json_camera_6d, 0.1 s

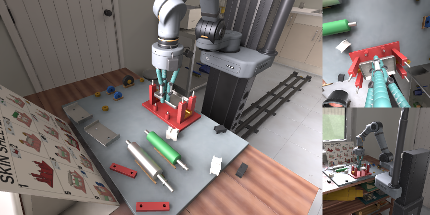R 14 -34 665, -3 80 60, -95 -20 22, 8. Base. Camera 467, 3 -80 -60
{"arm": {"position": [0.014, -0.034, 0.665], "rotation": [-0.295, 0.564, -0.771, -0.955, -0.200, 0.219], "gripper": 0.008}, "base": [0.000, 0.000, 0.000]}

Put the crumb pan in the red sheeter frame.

{"arm": {"position": [0.014, -0.016, 0.678], "rotation": [-0.294, 0.564, -0.771, -0.955, -0.200, 0.219], "gripper": 0.000}, "base": [0.000, 0.000, 0.000]}
